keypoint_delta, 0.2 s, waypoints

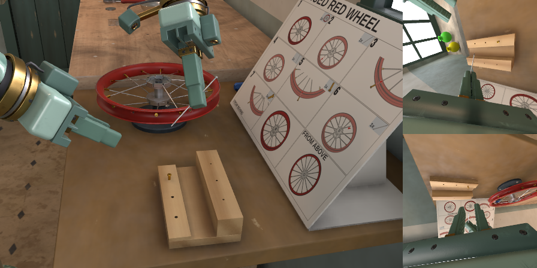R -119 266 456, 59 65 48, -64 1 77, 21. L 2 243 518, 17 76 -62, 29 56 77, 0. Base. Camera 406, 2 50 87, 100 -3 0

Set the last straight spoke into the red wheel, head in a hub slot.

R500500500500500500500500500 L490495528481511511492510510 B500500500
